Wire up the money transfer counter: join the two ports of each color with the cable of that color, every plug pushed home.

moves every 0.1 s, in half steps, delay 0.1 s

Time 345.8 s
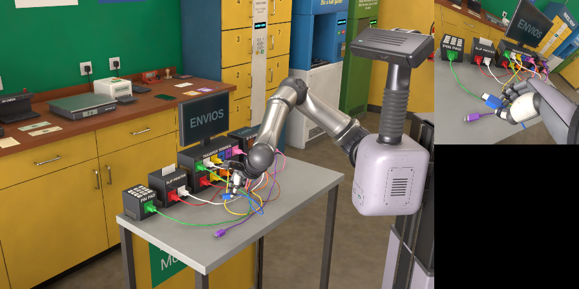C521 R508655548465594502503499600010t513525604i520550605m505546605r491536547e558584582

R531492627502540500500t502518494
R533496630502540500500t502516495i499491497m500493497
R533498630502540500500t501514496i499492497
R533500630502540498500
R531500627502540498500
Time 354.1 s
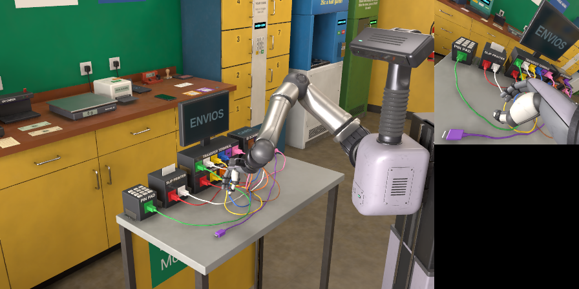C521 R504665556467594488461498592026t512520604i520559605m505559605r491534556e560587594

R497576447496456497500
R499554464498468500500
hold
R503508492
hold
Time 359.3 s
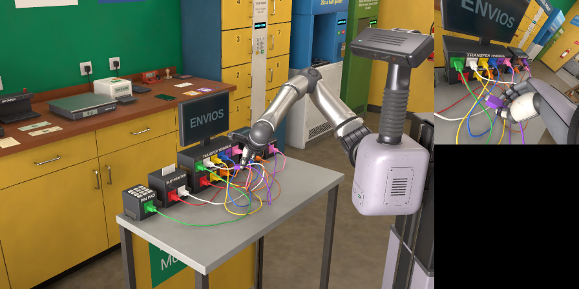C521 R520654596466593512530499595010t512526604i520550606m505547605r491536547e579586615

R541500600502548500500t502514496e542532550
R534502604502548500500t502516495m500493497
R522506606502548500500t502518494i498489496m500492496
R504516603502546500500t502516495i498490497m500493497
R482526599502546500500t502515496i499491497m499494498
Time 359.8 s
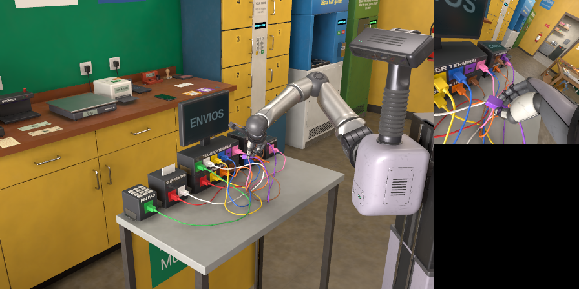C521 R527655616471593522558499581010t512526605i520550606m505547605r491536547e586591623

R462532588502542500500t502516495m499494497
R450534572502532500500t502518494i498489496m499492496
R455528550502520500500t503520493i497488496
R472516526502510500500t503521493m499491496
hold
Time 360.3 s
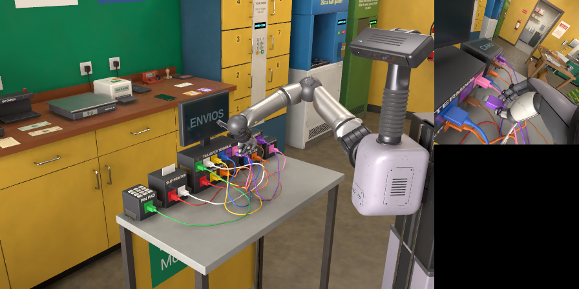C521 R520661635479593530579498561010t512526605i520550606m505547605r491536547e578596622

Rt502518494i498489496m500493496
Rt502515495i499490497m500494497
hold
hold
hold
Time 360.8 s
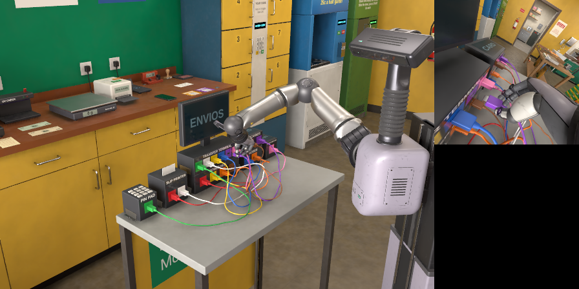C521 R519662636479593530579498561010t512525605i521549606m505547605r491536547e577596622

hold
hold
hold
R489504507502506500500
R480508515502510498500
R477508519502510498500
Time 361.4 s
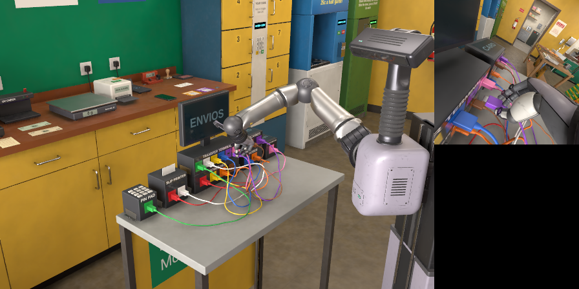C521 R518662636480593531580498560010t512525605i521549606m505547605r491536547e577596622

R482504516
R486500512500504500500
R489498509502504502500
R487498508505508507500
R487500506511510512500
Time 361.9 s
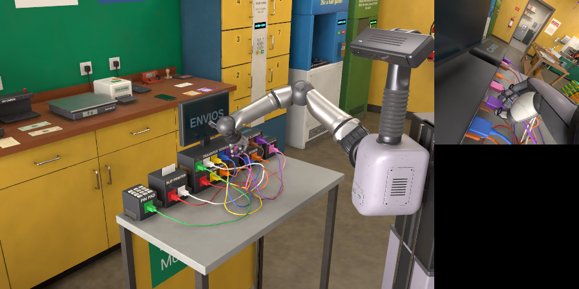C521 R514663640481592533584497555010t511525605i521549606m505547605r491536547e572598619

R489500505t503518495m500493497
R491500505507504507500t504520494i497489496m500492496
Rt504521493m500491496
Rm500490496
hold
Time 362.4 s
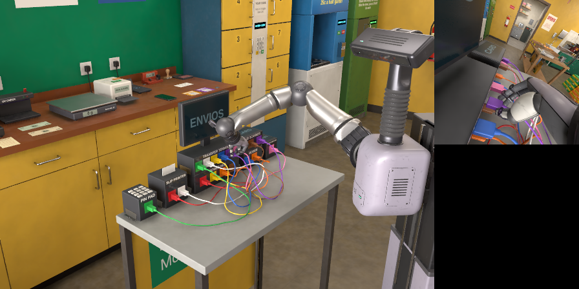C521 R514663640479590538586498552010t510526605i520549606m504548605r491536547e571598618

hold
R485498508495510495500
R476498511491520493500
R470498514491528493500
R470500512494528497500
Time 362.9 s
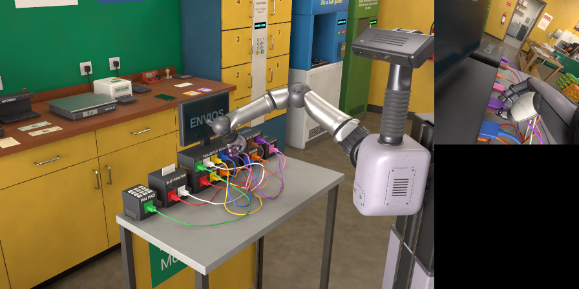C521 R512663641487593535590497544010t508527604i520550606m504549606r491536547e566600616

R472498510500520502500i498487495
R479500509502508502500
R489500507502490502500
R500500502503474505500
R510502499507464507500
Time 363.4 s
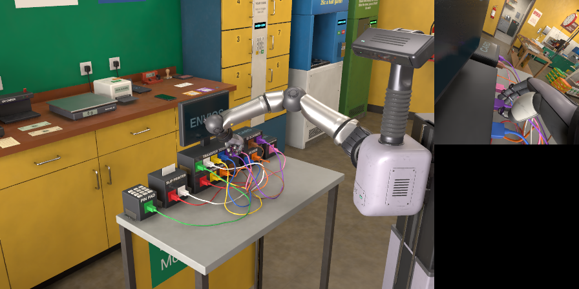C521 R512663641489593535592496538009t507530603i522551607m504553607r491536547e563602614

R517502494513460512500
R515502494511470512500
hold
Rt503515496i496490497m500491496
Rt503516495m500491495
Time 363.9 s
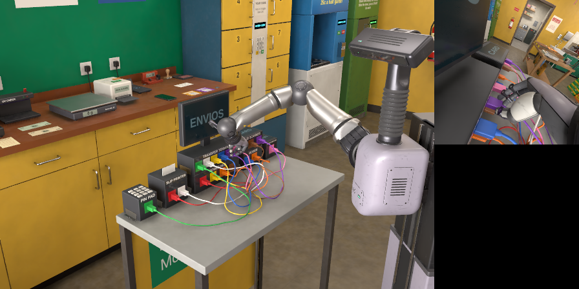C521 R513663641476590537583499556010t511526605i522549606m505548606r491536547e572597619

Rt503518494i497489496m500490495
Rt503521493i497487495m500489495
Rt503519494i498489496m499491496
R500498498t502509497i498497498m499499498r500499503
Rt501498499i499506499m500508499r500499504
Rt501495499i500509499m500511499r500497506
Rt501494500i500509499m500511500r500498506
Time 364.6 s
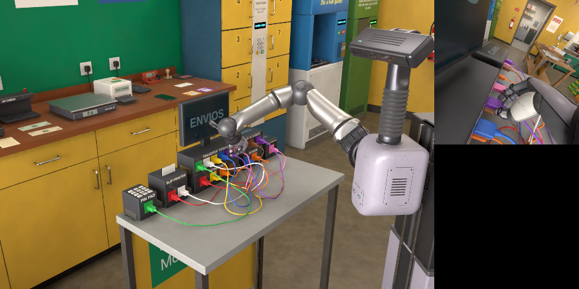C521 R513663641476590537583499556012t512525605i521551606m505549605r492535549e572597619

R505494497t501495500i499506500m500506500r500499504
R507486493t500498500i499502500
R512474489
R523458477
R540440461
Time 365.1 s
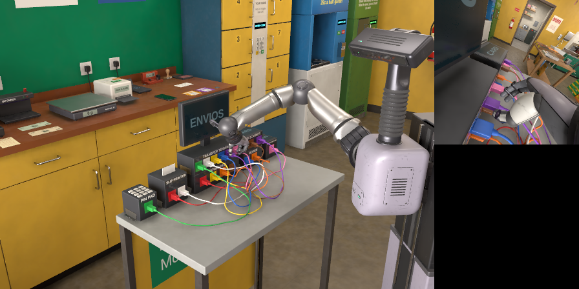C521 R514661640476590537583499556027t512520604i520559605m505559605r492533555e575596620

R558432445e548454501
R572434433e555446495
R579442426e555438485
R583452423e553444483
R578460428e550442473
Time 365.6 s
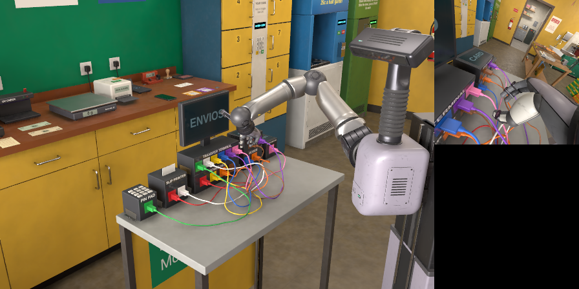C521 R527648628476590537582499557027t512520604i520559605m505559605r492533555e586585619

R571468435e544452474
R553478451
R530488470
hold
R503498496
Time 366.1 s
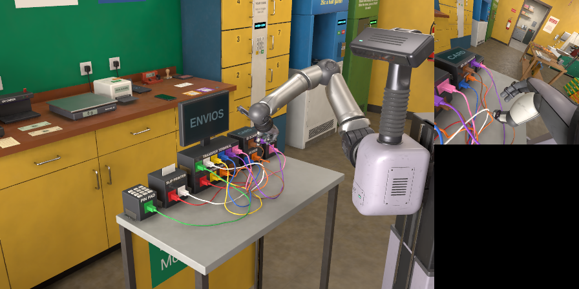C521 R539643617476590537582499557027t512520604i520559605m505559605r492533555e592578615

hold
hold
hold
hold
hold
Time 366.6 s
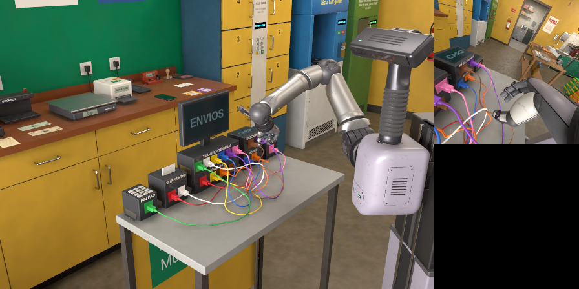C521 R539643617476590537583499556027t512520604i520559605m505559605r492533555e592578615

hold
hold
hold
hold
hold
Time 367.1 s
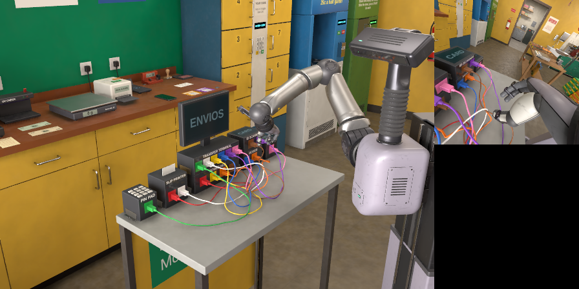C521 R539643617476590537583499556027t512520604i520559605m505559605r492533555e592578615

done
